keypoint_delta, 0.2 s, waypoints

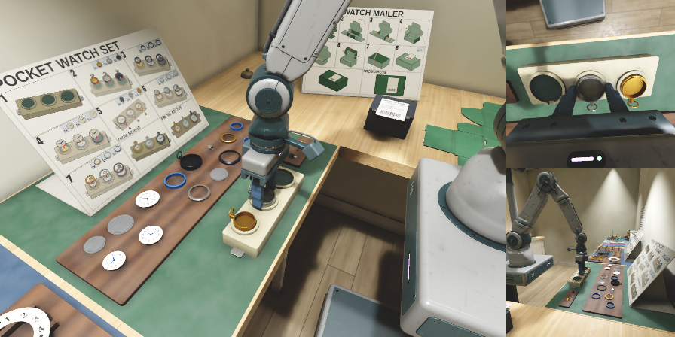R 30 416 424, 0 100 0, -48 0 -88, 49. Base. Camera 468, 1 64 77, 100 -2 0

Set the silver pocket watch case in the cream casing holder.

R500502500498500495502500504 B500500500
